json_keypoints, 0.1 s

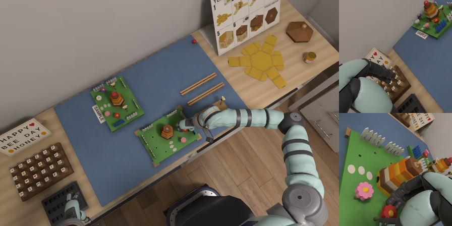R 498 -121 70, 0 -1 -100, 62 79 -1, 19, tips 13 22 104, 20 53 105, 6 54 105. L 418 353 251, 0 0 -100, -100 0 0, 81, tips 13 10 103, 18 -89 104, 3 -89 105. Base. Camera 304 80 1098, 27 -17 -95, -52 -85 0
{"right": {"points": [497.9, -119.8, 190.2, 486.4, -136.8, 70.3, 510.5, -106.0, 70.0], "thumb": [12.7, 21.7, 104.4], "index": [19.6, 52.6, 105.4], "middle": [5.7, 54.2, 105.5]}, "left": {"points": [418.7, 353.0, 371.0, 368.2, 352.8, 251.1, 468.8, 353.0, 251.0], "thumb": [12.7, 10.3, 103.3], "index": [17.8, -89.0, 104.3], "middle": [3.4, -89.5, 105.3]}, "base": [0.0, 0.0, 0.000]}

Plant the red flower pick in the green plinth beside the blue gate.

{"right": {"points": [498.1, -119.9, 188.6, 491.3, -130.9, 68.7, 506.0, -112.1, 68.5], "thumb": [12.1, 26.0, 104.0], "index": [19.3, 50.9, 105.0], "middle": [4.8, 51.2, 104.3]}, "left": {"points": [418.6, 353.0, 371.0, 368.2, 352.7, 251.1, 468.8, 352.9, 251.0]}}
